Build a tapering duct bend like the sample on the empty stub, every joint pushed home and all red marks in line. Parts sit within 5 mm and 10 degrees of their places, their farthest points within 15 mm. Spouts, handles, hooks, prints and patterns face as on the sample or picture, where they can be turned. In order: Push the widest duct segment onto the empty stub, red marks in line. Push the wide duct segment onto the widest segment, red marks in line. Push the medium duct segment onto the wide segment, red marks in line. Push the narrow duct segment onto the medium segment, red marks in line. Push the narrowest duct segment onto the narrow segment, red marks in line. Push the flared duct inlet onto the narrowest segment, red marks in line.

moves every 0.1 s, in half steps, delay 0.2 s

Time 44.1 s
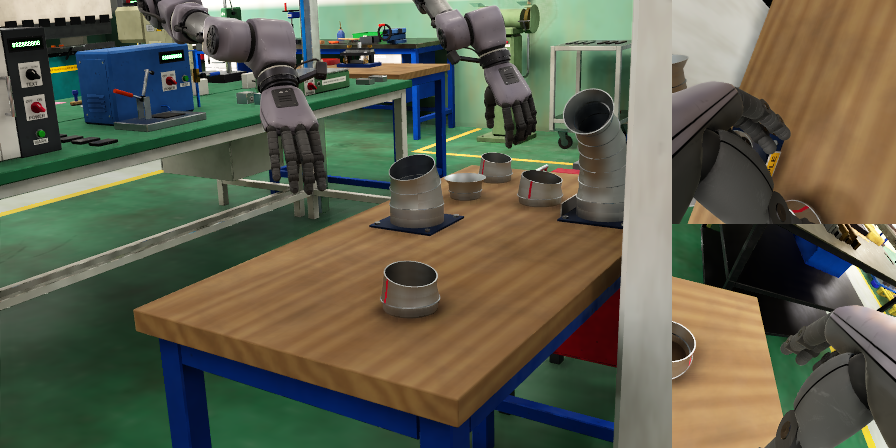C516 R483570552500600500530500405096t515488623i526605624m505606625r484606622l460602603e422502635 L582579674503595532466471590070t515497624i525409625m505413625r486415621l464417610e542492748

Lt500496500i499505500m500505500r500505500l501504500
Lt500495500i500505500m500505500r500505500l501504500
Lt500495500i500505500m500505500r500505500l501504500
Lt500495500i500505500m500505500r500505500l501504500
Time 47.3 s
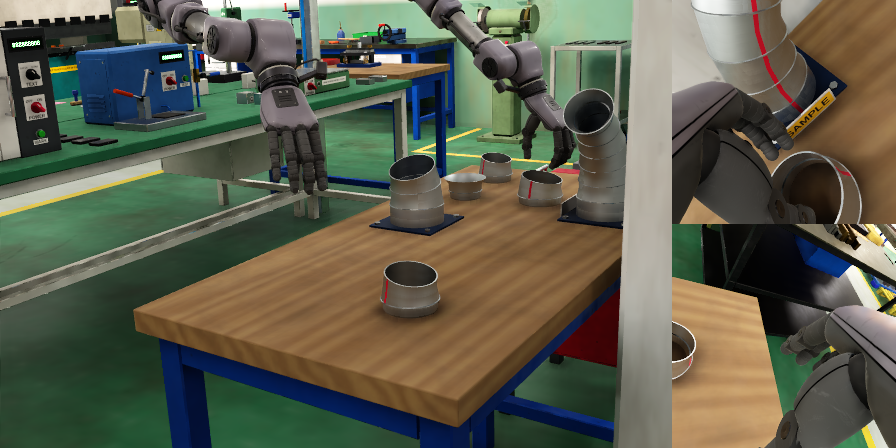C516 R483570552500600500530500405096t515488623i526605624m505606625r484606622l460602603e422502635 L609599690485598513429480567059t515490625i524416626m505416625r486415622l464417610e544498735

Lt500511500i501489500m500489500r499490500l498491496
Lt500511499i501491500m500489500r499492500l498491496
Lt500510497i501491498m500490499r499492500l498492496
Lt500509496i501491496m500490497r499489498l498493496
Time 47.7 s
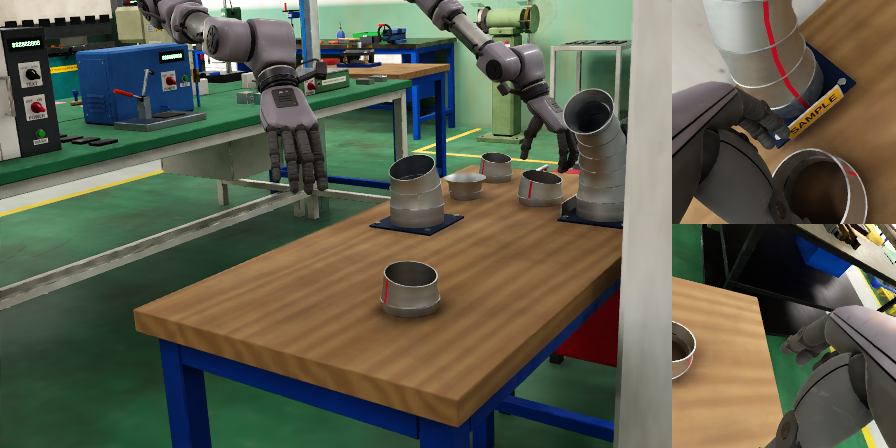C516 R483570552500600500530500405096t515488623i526605624m505606625r484606622l460602603e422502635 L609599690486598513428481566089t515506625i525401626m505401626r485402622l462404606e544498735

Lt500510496i501492496m500492497r499490497
Lt500506497
hold
hold
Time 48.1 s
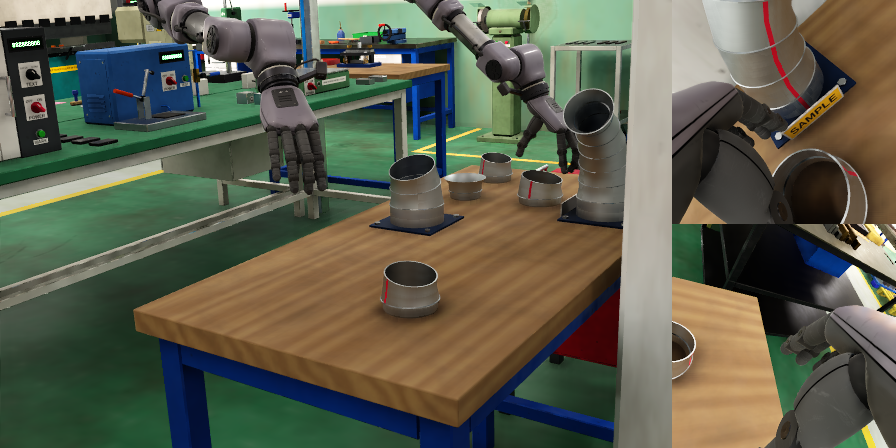C516 R483570552500600500530500405096t515488623i526605624m505606625r484606622l460602603e422502635 L609599690486598513428481566096t515517621i526394624m505389623r483389619l460398603e544498735

hold
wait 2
L500512503501492499500t500497502i500504502m500503502r500504502l501503502
L499524504503486497500t500494504i499506502m500507503r501507503l501504502
L493540504503488497500t500491504m500505502r501505502
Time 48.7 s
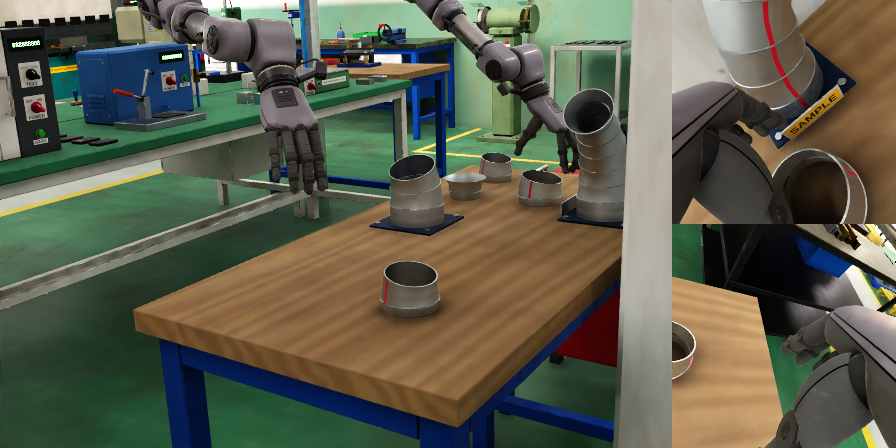C516 R483570552500600500530500405096t515488623i526605624m505606625r484606622l460602603e422502635 L609599690486598513428481566096t515518620i526393624m505388623r483388619l460397603e544498735

L493546504501494499500t500494502m500505501r500504501
L493542504t500494502i500501500m500504500r500505500l500499500
L493534504500498500500t500496501i500502500m500501500l500500501
L497520503t500498500i500501500m500503500
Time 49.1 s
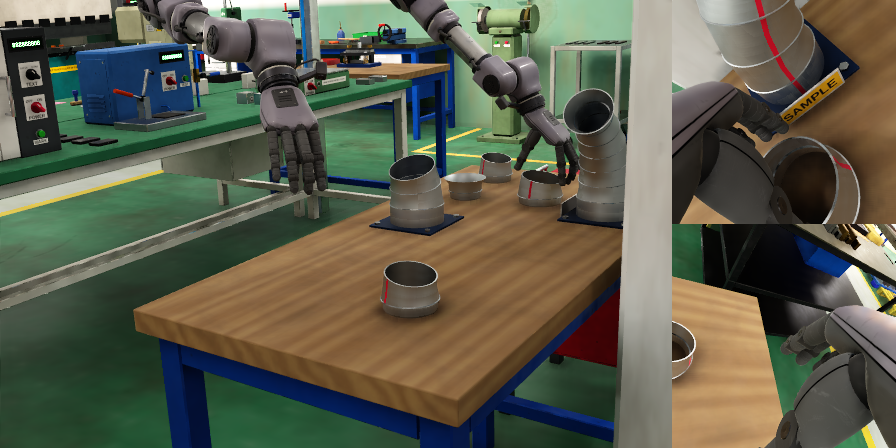C516 R483570552500600500530500405096t515488623i526605624m505606625r484606622l460602603e422502635 L608608691486598513423481560096t515509624i525399626m505396625r484396621l461401605e540503726

L499508501i500499500
Lt500501500i500499500
hold
hold
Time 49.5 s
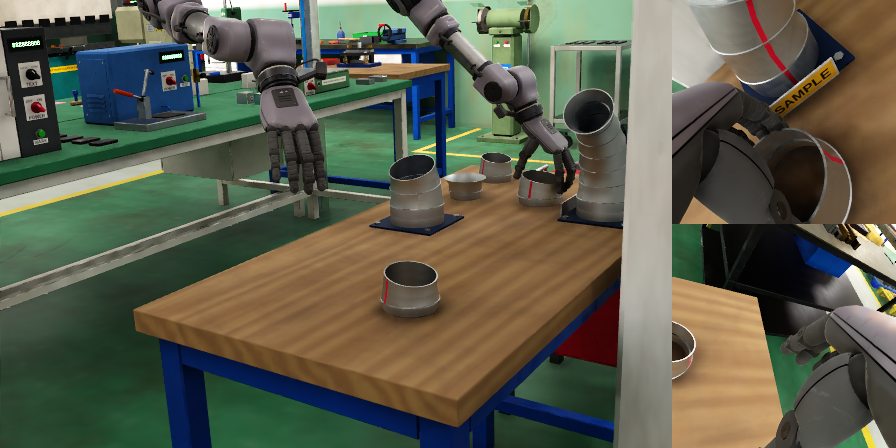C516 R483570552500600500530500405096t515488623i526605624m505606625r484606622l460602603e422502635 L607611691486598513422481560093t515508624i525399626m505399625r484399621l461403606e539504723

hold
Lt500497500i500503500m500504500r500504500l501503502
Lt500496500i500504500m500505500r501506500l501505502
Lt500496500i500504500m500505500r501506500l501504502
Lt500496500i500504500m500500501r501506500
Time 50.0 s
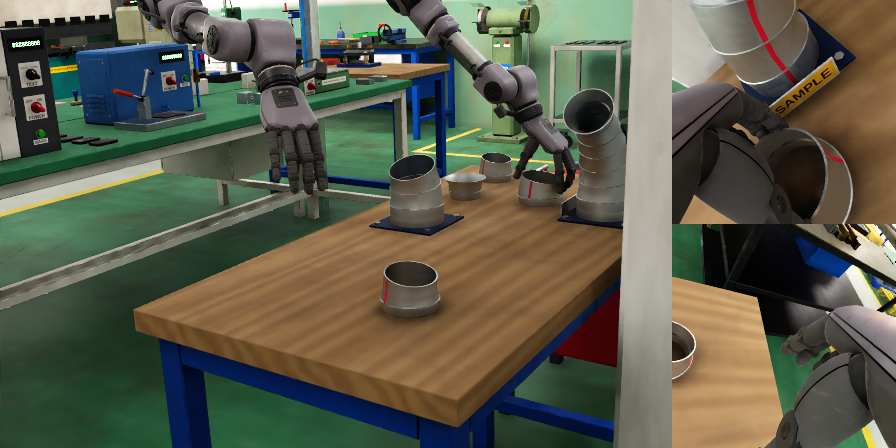C516 R483570552500600500530500405096t515488623i526605624m505606625r484606622l460602603e422502635 L607610691486598513422481560089t515506625i525402626m505401625r485401621l462405607e540504723

Lt500501500i500504500r501506500l501503501
Lt500493501i500502500m500503500r500502500l500501500
Lt500478502i499508502m500507500r500502501
Lt501464500i499515502m500510500l500499500
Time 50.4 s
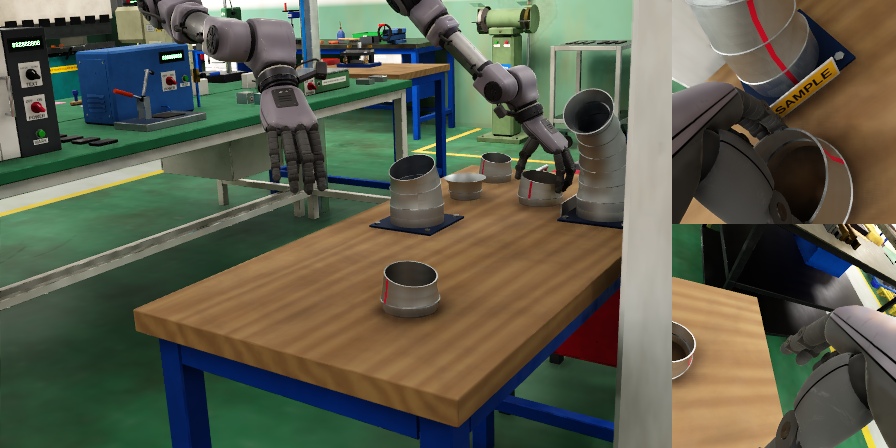C516 R483570552500600500530500405096t515488623i526605624m505606625r484606622l460602603e422502635 L607611691486598513422481560087t515505624i525405626m505401626r485408621l463409608e539504723

Lt501462499i499518501m500511500r500505500
Lr500505500
Lt502465499m500512500
Li499518501r500506500
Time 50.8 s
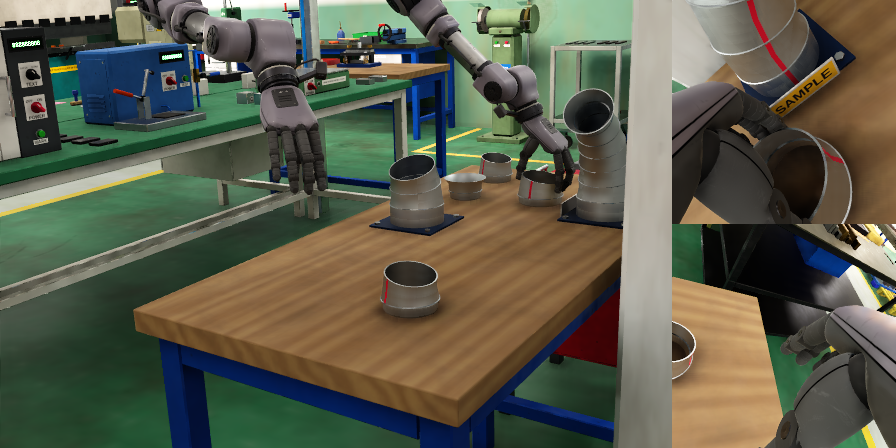C516 R483570552500600500530500405096t515488623i526605624m505606625r484606622l460602603e422502635 L607610691486598513422481560082t514501625i525405626m505402626r485407622l463408608e539504723

L500490500i499518501
L497472497501502499500
L488446486503512497500
L471422470505530494500
L449406452507542493500
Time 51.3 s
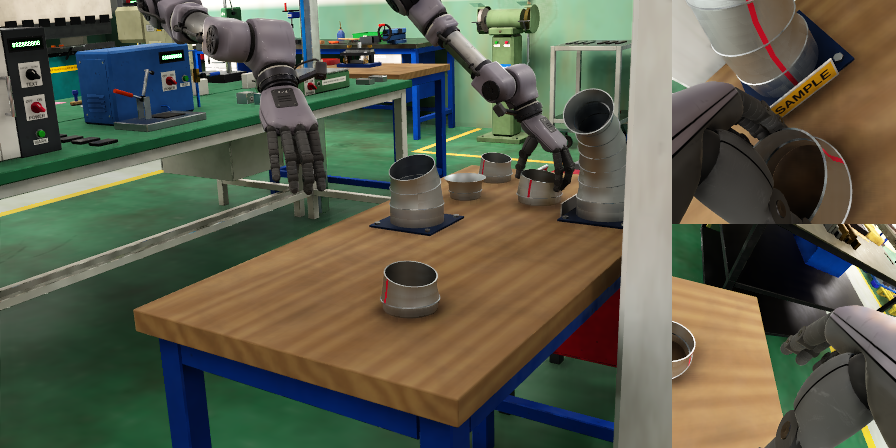C516 R482570552500600500530500405096t515488623i526605624m505606625r484606622l460602603e422502635 L606607691487598514423481561082t514501625i525405626m505402626r485407621l463409608e539503731

L430404443510546495500
L419408437511548497500t503465499
L415420439514548497500
L408426438516548498500
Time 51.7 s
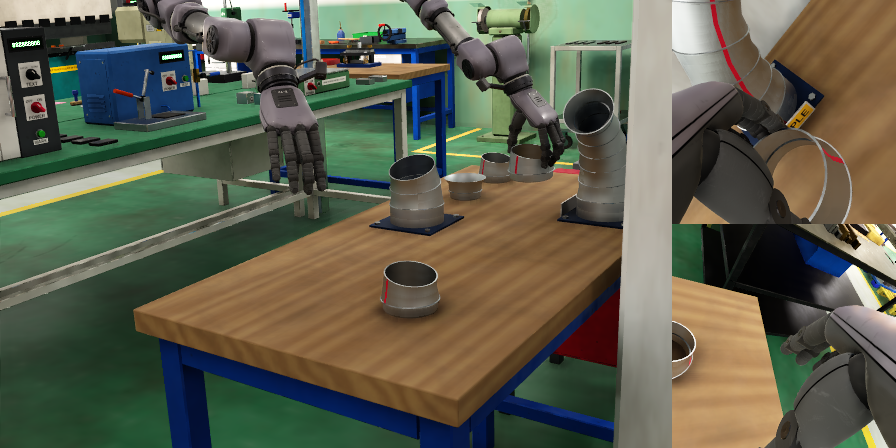C516 R483570552500600500530500405096t515488623i526605624m505606625r484606622l460602603e422502635 L596590682496597522442480579082t515501625i525405626m505402626r485407621l463409608e541494746

L403434439516546501500
L398440440517548502500
L393446441517550502500
L389456445517548502500
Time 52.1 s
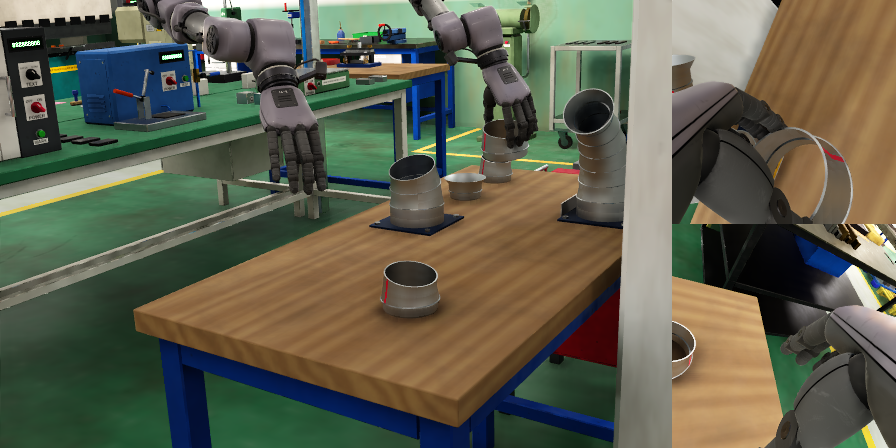C516 R483570552500600500530500405096t515488623i526605624m505606625r484606622l460602603e422502635 L577576670506595532470471591082t516500625i525405626m505402626r485407621l463409608e538495747

L382464447517550502500
L380478453519550504500
L374490459519552504500
L379510471520552505500
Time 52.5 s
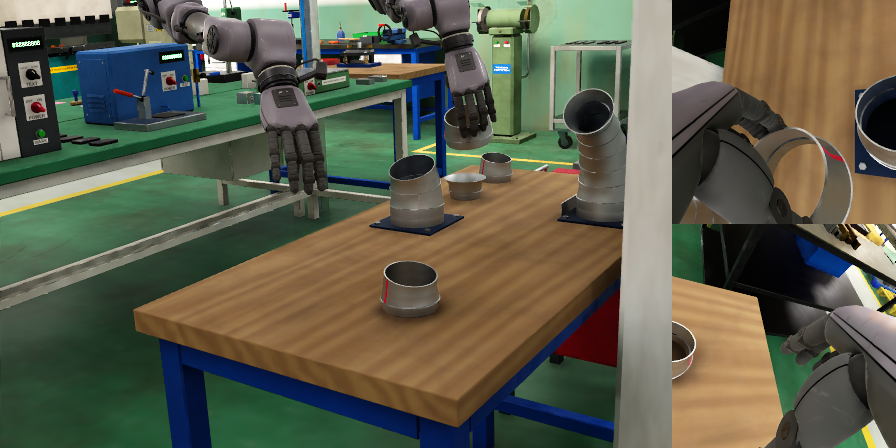C516 R483570552500600500530500405096t515488623i526605624m505606625r484606622l460602603e422502635 L555568660518590539502460592082t516500625i525405626m505402626r485407621l463409608e519510737

L389532484521550506500
L416546496520542505500
L451548506514528502500
L483536509507514501500t501467498i499519501m500513500
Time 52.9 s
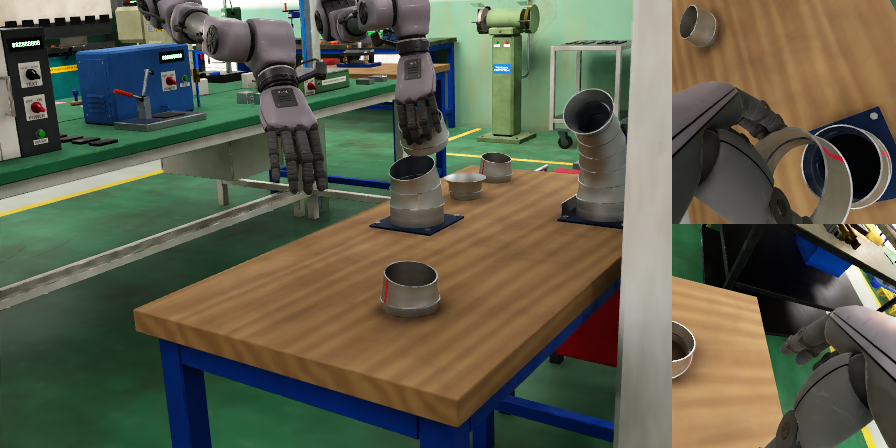C516 R483570552500600500530500405096t515488623i526605624m505606625r484606622l460602603e422502635 L532571656529586543534449579082t516500625i525404626m505402626r485407621l463409608e491519723

L497516506
L500502500
L500498497500500500500
L501496499
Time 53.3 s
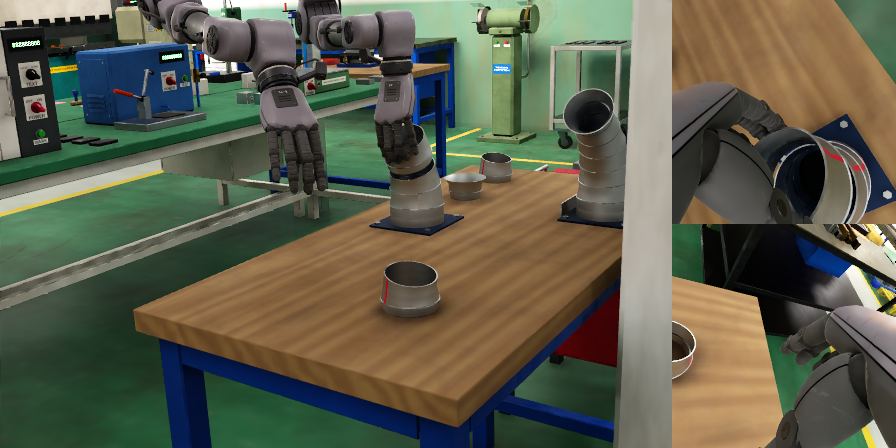C516 R483570552500600500530500405096t515488623i526605624m505606625r484606622l460602603e422502635 L528578657533584544542446573082t516500625i525404626m505401626r485407621l463409608e488519722

L503498500
L503502503500502497500
L503506506
L503510506
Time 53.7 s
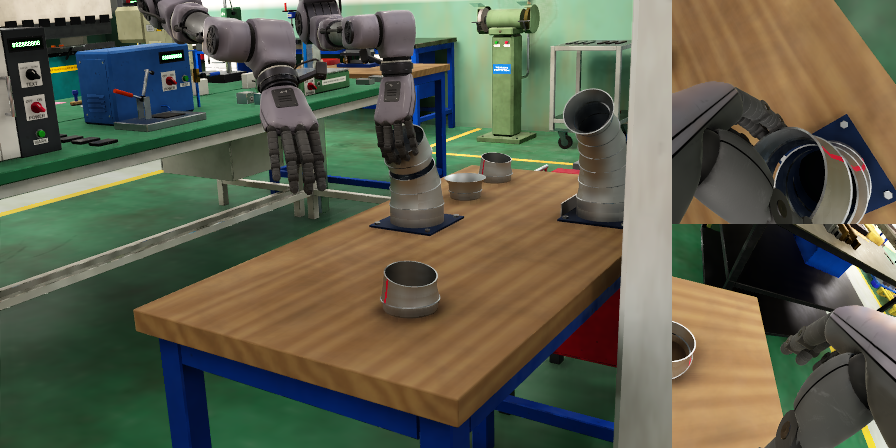C516 R483570552500600500530500405096t515488623i526605624m505606625r484606622l460602603e422502635 L528578657533584544542446573082t516500625i525404626m505401626r485407621l463409608e488519722

L506516505
L506520505t500467498i499519501
L506520508
L507524513
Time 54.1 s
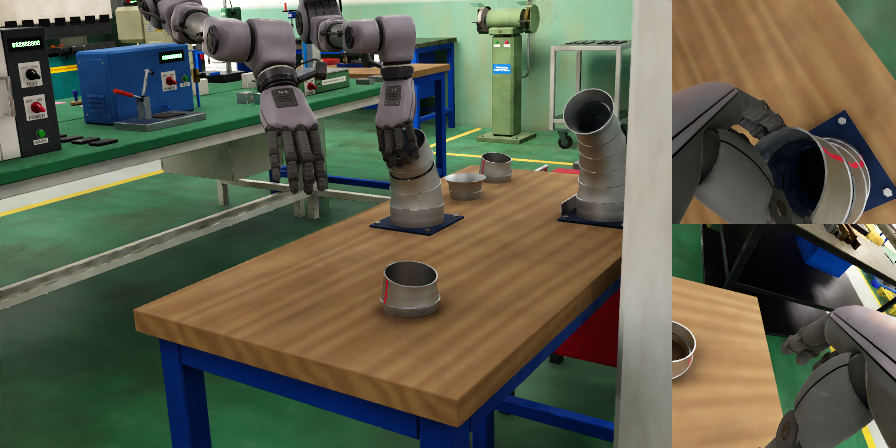C516 R483570552500600500530500405096t515488623i526605624m505606625r484606622l460602603e422502635 L529581658534583544542445572082t516500625i525404626m505402626r485407621l463409608e489519723

L509528517
L512532519
L509526520
Lt501464498i499517501m500511500r500504501
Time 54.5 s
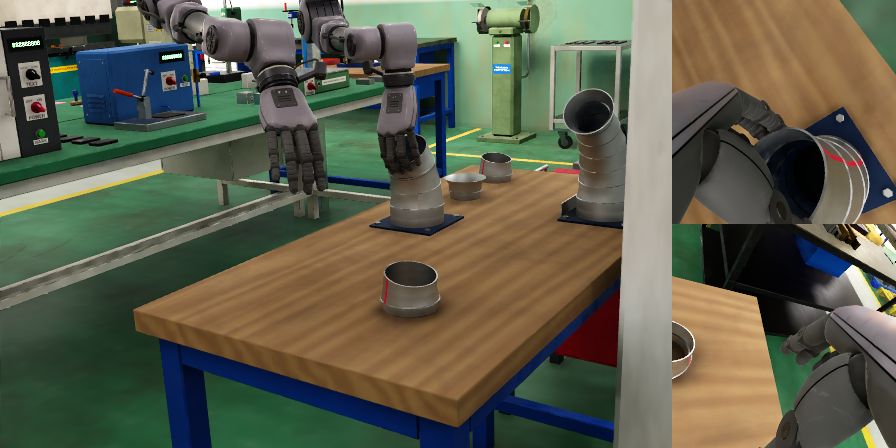C516 R482570551500600500530500405096t515488623i526605624m505606625r484606622l460602603e422502635 L530585659534584543542446573082t515501625i525405626m505402626r485407621l463409608e490518725

L506518517
hold
hold
L506516514t501481501i499509501m500505500r500502500
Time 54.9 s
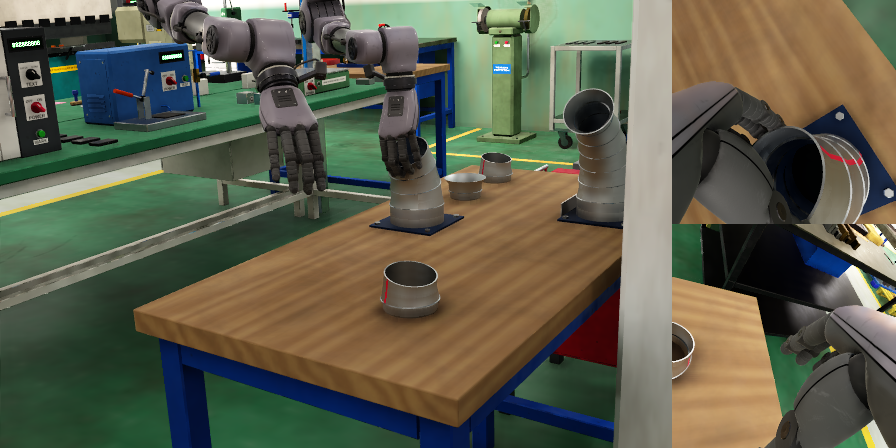C516 R483570551500600500530500405096t515488623i526605624m505606625r484606622l460602603e422502635 L530585660534584542542446573082t515502625i525405626m505403625r485408622l463409608e491518725

L505512510503500500500t500499500i500500501m500500501r500500499
L504508507t500501500i500499500m500499500r500499500l500499500
L503502503
L500498500t500500501i500501500m500501500r500499501l500498499
L498494496i500501500m500500501r500499500
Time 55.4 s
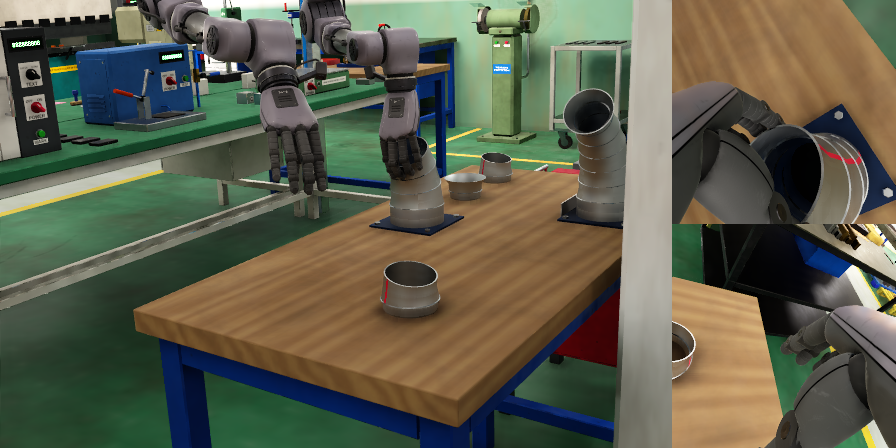C516 R483570552500600500530500405096t515488623i526605624m505606625r484606622l460602603e422502635 L530586660534584543542446573088t515504624i525402625m505400625r485406622l463409608e491519725

L493478487500500500500t500504500i500498501m500496501r500495500l499494498
L487458476497498500500t500508498i501493499m500492500r499489500l498491496
L485450461493490502500t500511496i501489497m500490497r499486498l496484492
L494454445486480506500t500508497i501493497m500494497r499490498l498489494
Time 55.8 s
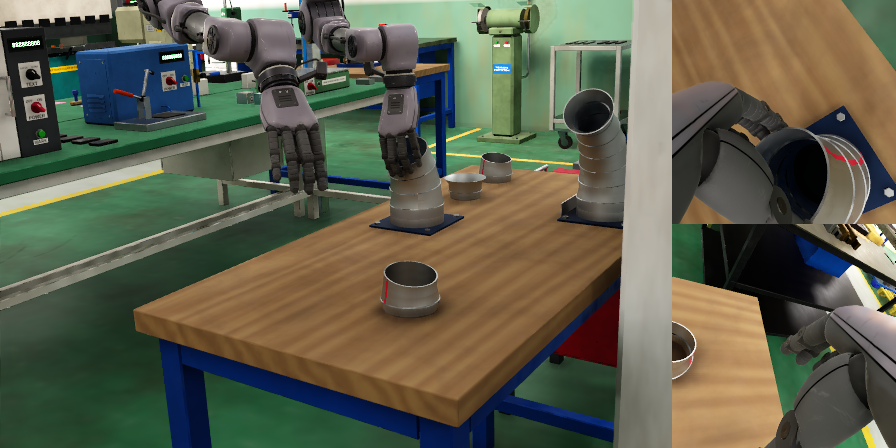C516 R483570552500600500530500405096t515488623i526605624m505606625r484606622l460602603e422502635 L529582657534584542542446573096t515509624i526398626m505396626r484400622l462405607e489519723

L517464417475462509500t500504498
L542480397468448514500r500498499
L559502388467438518500
L564522390468438519500
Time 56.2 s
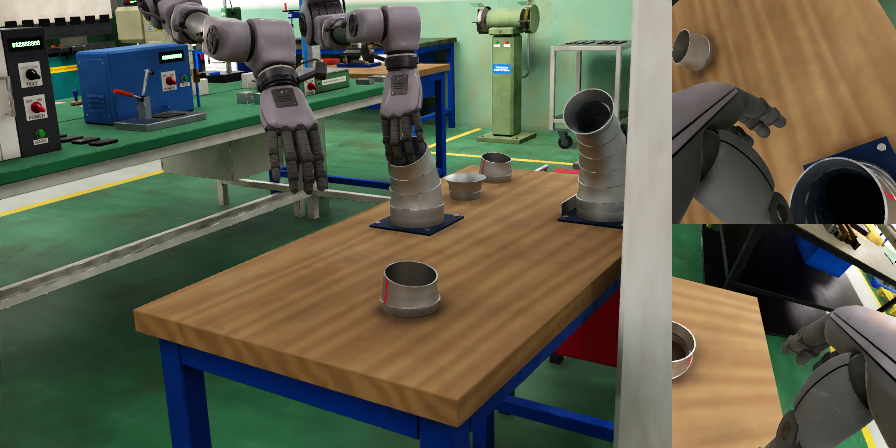C516 R483570552500600500530500405096t515488623i526605624m505606625r484606622l460602603e422502635 L531575642519592535525461588096t515516621i526391623m505390623r484390620l460396602e495520716

L561542403472440521500
L555556415475442521500
L538558442482456516500
L520552467490472510500
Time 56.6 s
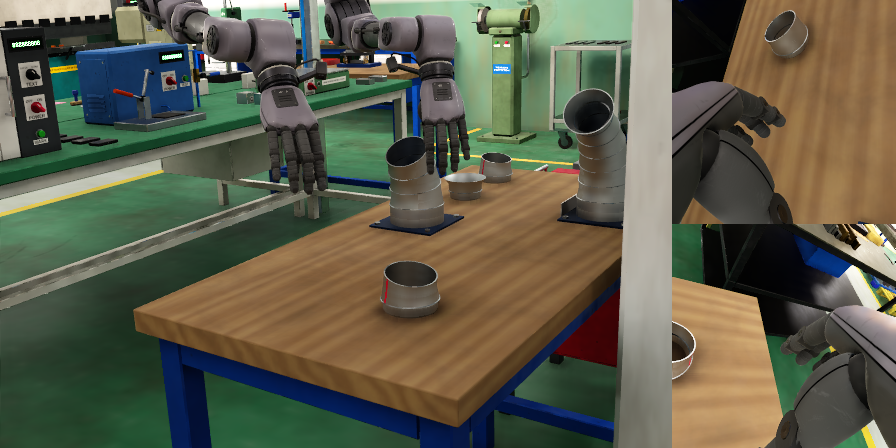C516 R483570552500600500530500405096t515488623i526605624m505606625r484606622l460602603e422502635 L542582621494598520489479597096t515516621i526391623m505390623r483390620l460396602e507519706

L507532490496488504500
hold
hold
hold
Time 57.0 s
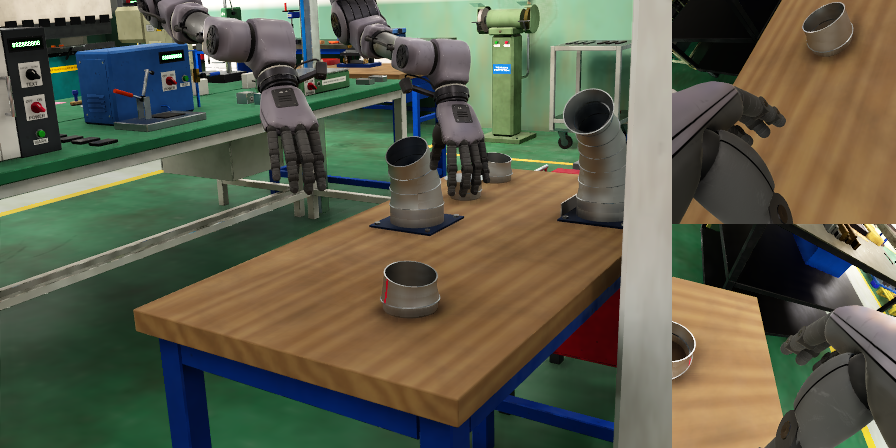C516 R483570552500600500530500405096t515488623i526605624m505606625r484606622l460602603e422502635 L545589616486598514478483596096t515516621i526391623m505390623r483390620l460396602e509518701

L500502500
B507499495
B520496486
B536492475
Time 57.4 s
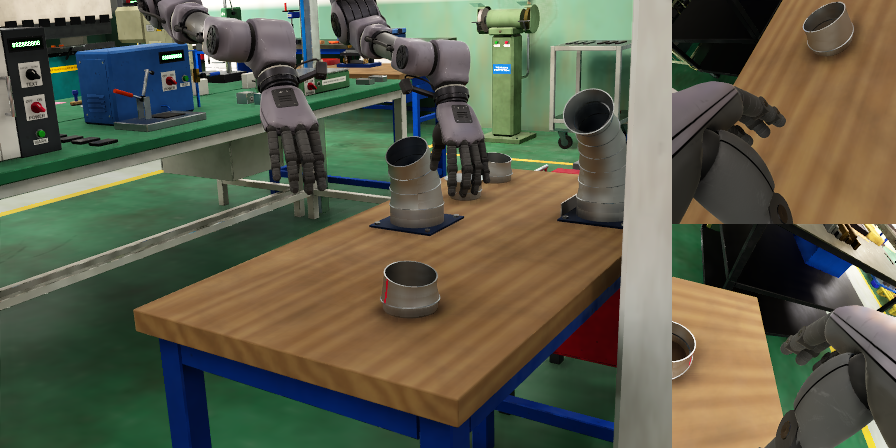C516 R483570552500600500530500405096t515488623i526605624m505606625r484606622l460602603e422502635 L545589616487598514478483596096t515516621i526391623m505390623r483390620l460396602e509518702

B548489466
B557487459
B561486456
B561486457
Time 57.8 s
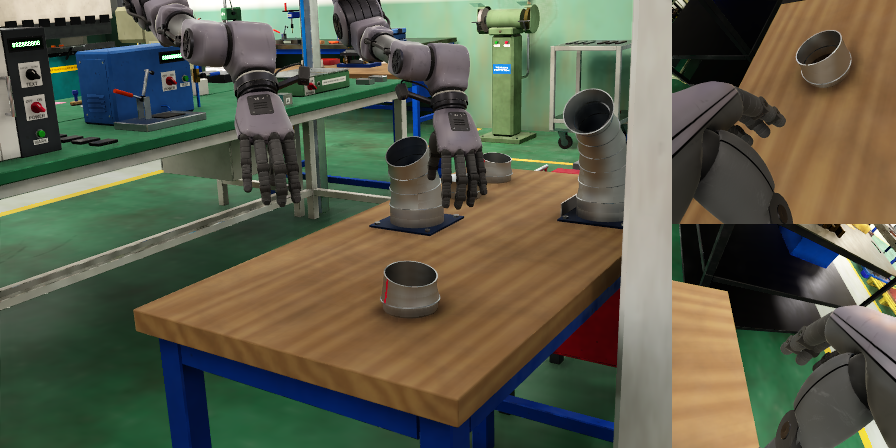C516 R472570533500600500522500403096t515488623i526605624m505606625r484606622l460602603e419502623 L540589593488598515485483597096t515516621i526391623m505390623r483390620l460396602e510518685

B559487458
B552489463
B540491471
B525494482
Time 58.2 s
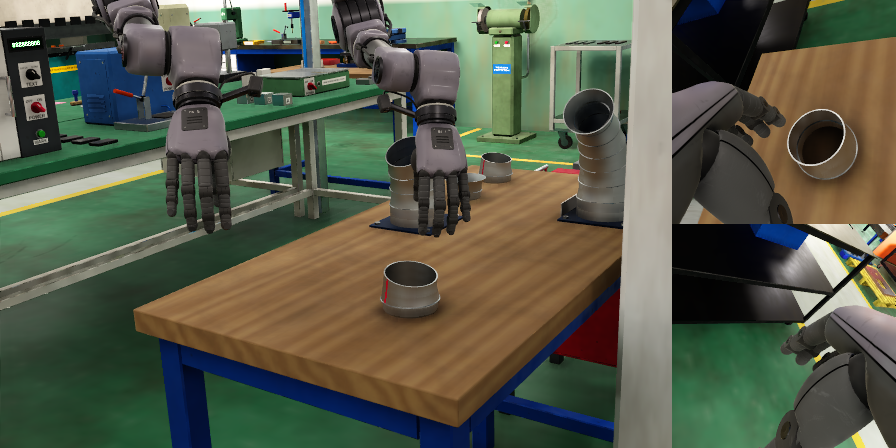C516 R451570501500600500509500400096t515488623i526605624m505606625r484606622l460602603e409502596 L526589552490598517499483599096t515516621i526391623m505390623r483390620l460396602e508518643

hold
hold
hold
hold
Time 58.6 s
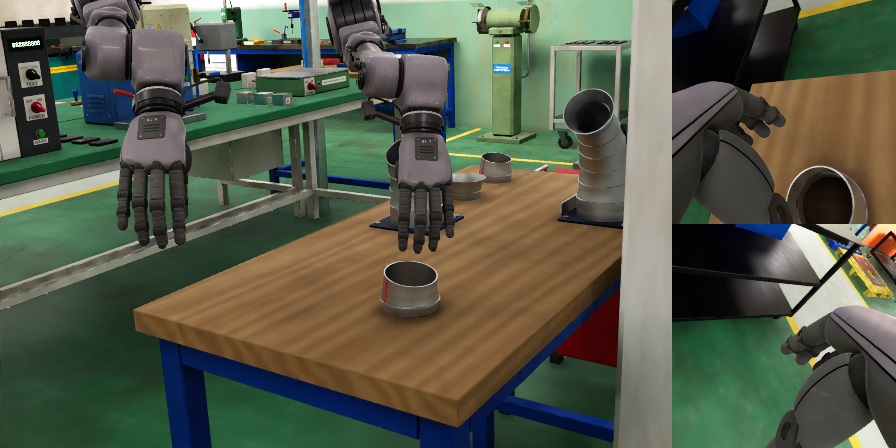C516 R445570495500600500506500400096t515488623i526605624m505606625r484606622l460602603e406502590 L521589542491598517502483599096t515516621i526391623m505390623r483390620l460396602e507518634

hold
hold
hold
L499526501500504500500t500496502i500504502m500503502r500503502l501504502
L496556504500506500500t500493503i499507503m500507502r501507502l501505503
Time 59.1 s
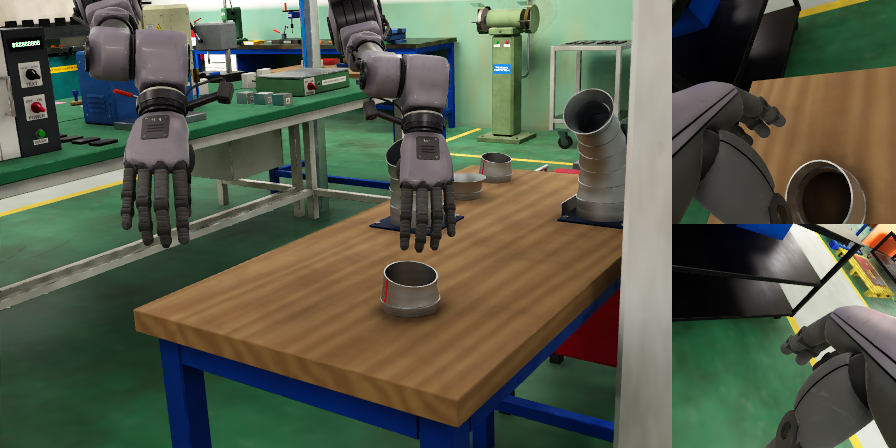C516 R445570495500600500506500400096t515488623i526605624m505606625r484606622l460602603e406502591 L521589543491598517502483599096t515516621i526391623m505390623r483390620l460396602e507518634

L493580507500506500500t500491503i499510503m500509502r501509502l501504502
L493582507499504499500t500491502i500504501m500510501r501509501l501503502
L495574509i500503500m500506500
L496554507t500501500i500502500m500504500r500503500l500499500
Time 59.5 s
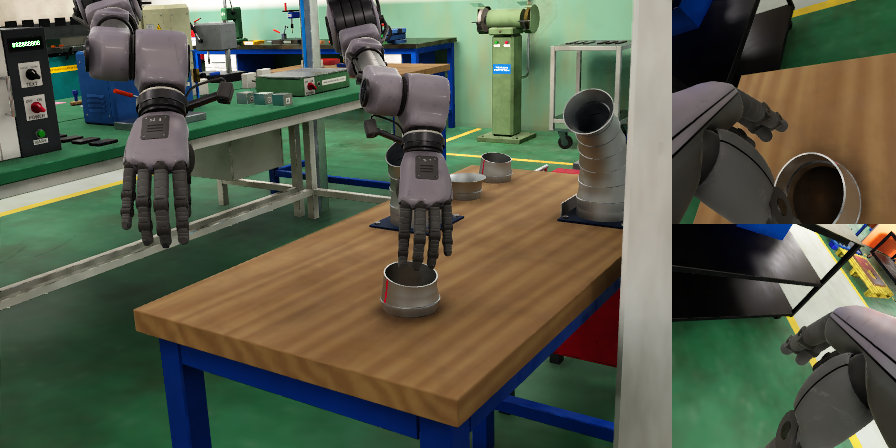C516 R445570495500600500506500400096t515488623i526605624m505606625r484606622l460602603e406502590 L521601544491598518505483598094t515508624i525400626m505398625r484398622l461402605e505518629

L499530504t500492502i499509501m500504500l500501500
Lt500499500i500502500m500501500l500499500
Lt500495501i500501500m500501500l500501500
Lt500489501i500503501m500503500r500505500l501504502
